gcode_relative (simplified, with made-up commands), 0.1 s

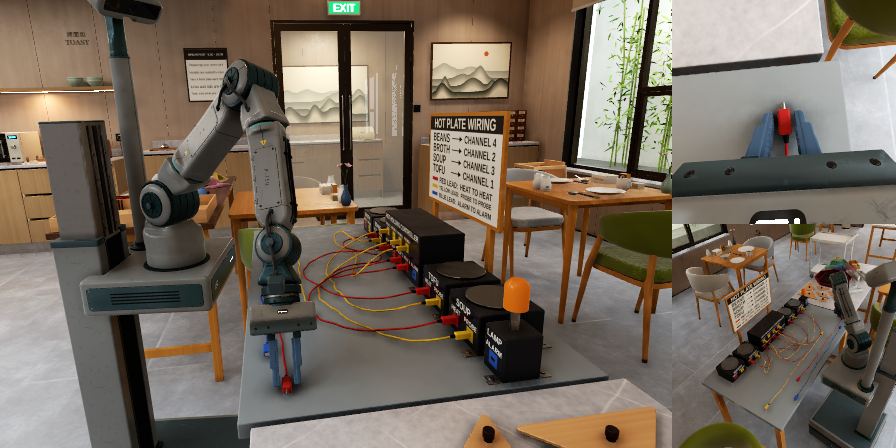R 370 -454 20, 5 -49 -87, -99 -10 0, 24. Base. Camera 434 -1094 441, 4 97 -24, 100 -5 -3

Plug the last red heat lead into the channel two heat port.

G91 G1 X-0.1 Y-0.3 Z-0.3 A0.0 B0.0 C0.0 S0.0
